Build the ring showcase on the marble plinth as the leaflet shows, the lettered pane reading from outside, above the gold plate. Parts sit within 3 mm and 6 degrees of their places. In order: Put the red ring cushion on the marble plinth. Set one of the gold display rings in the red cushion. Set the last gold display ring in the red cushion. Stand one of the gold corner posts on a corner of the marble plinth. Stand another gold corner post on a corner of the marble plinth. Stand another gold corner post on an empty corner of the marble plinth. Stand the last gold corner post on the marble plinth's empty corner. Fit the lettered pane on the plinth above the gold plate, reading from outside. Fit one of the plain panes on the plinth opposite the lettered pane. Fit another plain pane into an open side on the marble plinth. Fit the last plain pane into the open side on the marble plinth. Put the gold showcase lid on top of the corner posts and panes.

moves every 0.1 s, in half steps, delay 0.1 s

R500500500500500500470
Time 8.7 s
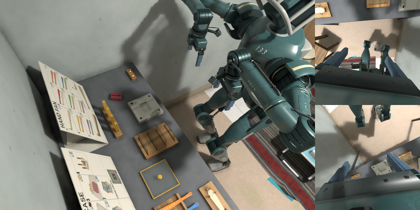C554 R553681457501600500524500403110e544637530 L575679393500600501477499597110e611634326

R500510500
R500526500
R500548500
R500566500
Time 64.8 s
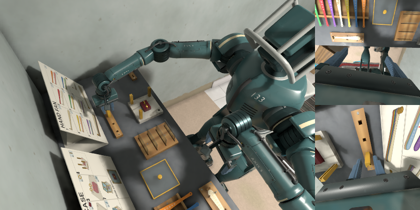C554 R449731406500600500414500448033e511663446 L560679327499600501467499594110e602635265

hold
R499500501500502500475
R497500500
hold
hold
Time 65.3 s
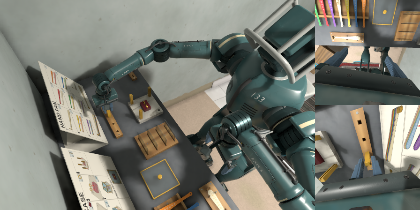C554 R449731406500600500414500449015e511663446 L560679327499600501467499594110e602635265

hold
R500482500
R504462502
R521446505499500499500
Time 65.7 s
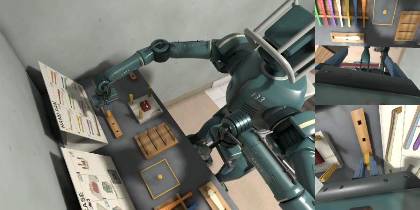C554 R449728406500600500414500449013e511661447 L560679327499600501467499594110e602635265

R542444509
R570452516
R593468519
R601480522501500499500e525480587
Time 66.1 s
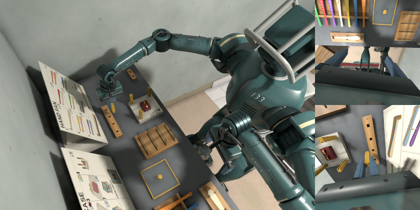C554 R461718408500600500414500449013e514655464 L560679327499600501467499594110e602635265

R604488522e528484578
R604494522e530492571
R606498524500500500500e531494564
R606498524
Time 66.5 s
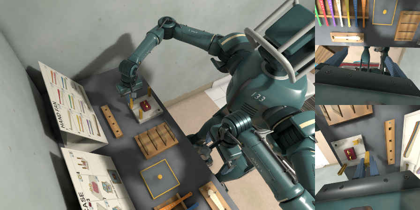C554 R487715413499600500414499449013e520652480 L560679327500600501467499594110e602634265

R604502522
R597510521
R589520518
R566534514
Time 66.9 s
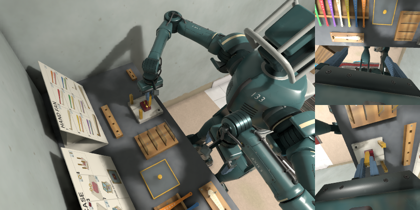C554 R508716417499600500414499449013e527654490 L560679327499600501467499594110e602634265

R542542509
R521538505
R507528502
R501516499
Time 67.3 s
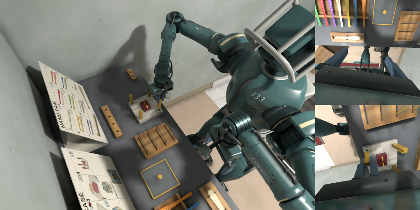C554 R514724419500600500414500449013e528657492 L560679327499600501467499594110e602634265

hold
hold
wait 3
R497500500
hold
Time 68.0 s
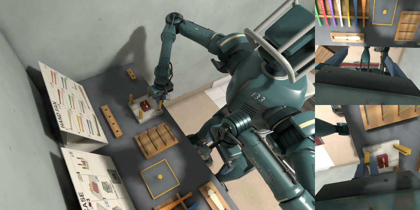C554 R514725418500600500414500449013e528657491 L560679327499600501467499594110e602634265

hold
hold
R500504500
R501510501501500499500
R501512501
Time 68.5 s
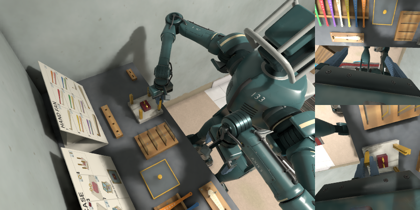C554 R514726419500600501414501449013e527657491 L560679327499600501467499594110e602634265

R500512500
R501518499
R501520499
R500514500
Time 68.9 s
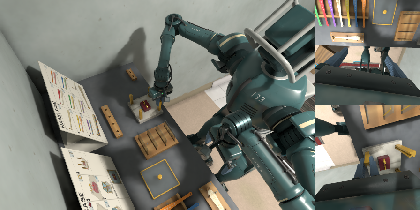C554 R514730419500600501414501449013e527659490 L560679327499600501467499594110e602634265

hold
hold
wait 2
R500500500500500500512
hold
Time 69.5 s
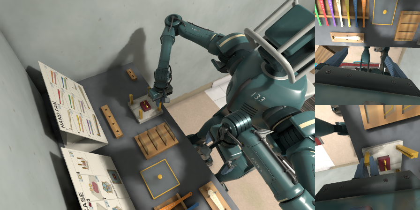C554 R514730419500600501414501449015e527659491 L560679327499600501467499594110e602634265

hold
hold
hold
hold
R500486500500500500497e499486499
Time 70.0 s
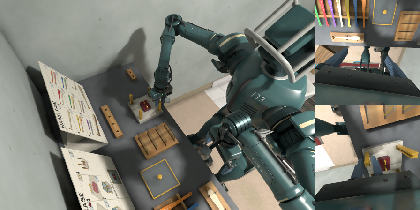C554 R514730419500600501414501449025e527659491 L560679327499600501467499594110e602634265

R501468499
R504454490
R510450476
R520464448
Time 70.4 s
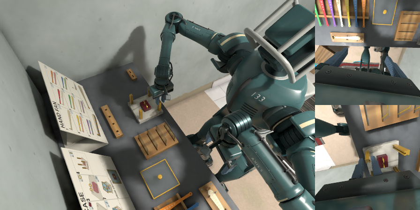C554 R516720415500600501414500449022e526655489 L560679327499600501467499594110e602634265

R529482423
R536494413
R537500412
R533506419e467500413
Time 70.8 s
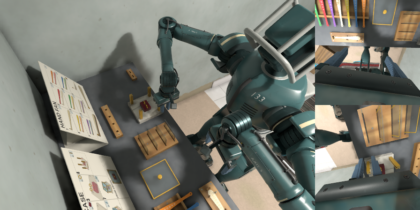C554 R523719396500600501414501449022e516655472 L560679327499600501467499594110e602634265

R528510428499500501500e476498420
R521516444
R516522459
R509524478
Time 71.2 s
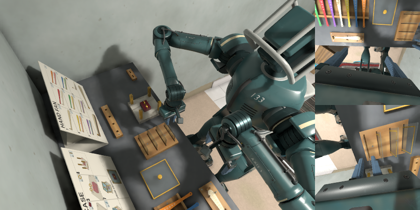C554 R527722385500600501414500449022e512656457 L560679327499600501467499594110e602635265

R503522492
R500512500
hold
R500500500
